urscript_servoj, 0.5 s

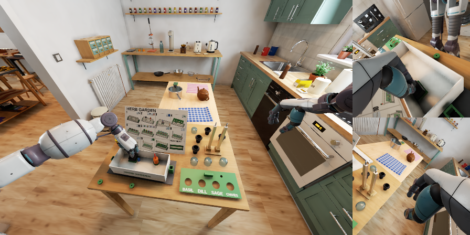R joints 102 85 -84 122 73 -60 31, 596 -404 344, 0 0 -100, 98 18 0, 35, tips 21 30 153, 34 85 155, 9 86 154. L joints 47 62 -45 101 102 -79 -84, 528 331 69, 0 0 -100, 31 95 0, 0, tips 20 -50 153, 26 -63 154, 9 -54 89. Torso joints 529. Base. Camera 159 9 714, 76 9 -65, 12 -99 0
servoj([1.7885, 1.4787, -1.4612, 2.1308, 1.2789, -1.0542, 0.5457]) # right
rq_move(180) # right
set_thumb([0.021, 0.030, 0.153]) # right
set_index([0.034, 0.085, 0.155]) # right
set_middle([0.009, 0.086, 0.154]) # right
servoj([0.8161, 1.0795, -0.7810, 1.7552, 1.7735, -1.3841, -1.4633]) # left
rq_move(255) # left
set_thumb([0.020, -0.050, 0.153]) # left
set_index([0.026, -0.063, 0.154]) # left
set_middle([0.009, -0.054, 0.089]) # left
set_torso([0.529])
set_base([0.000, 0.000, 0.0000])

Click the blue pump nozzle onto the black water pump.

servoj([1.7918, 1.4747, -1.4585, 2.1291, 1.2793, -1.0585, 0.5469]) # right
servoj([0.8142, 1.0743, -0.7823, 1.7443, 1.7696, -1.3829, -1.4726]) # left
set_thumb([0.022, -0.054, 0.152]) # left
set_index([0.026, -0.059, 0.154]) # left
set_torso([0.528])
set_base([0.000, 0.000, -0.0004])
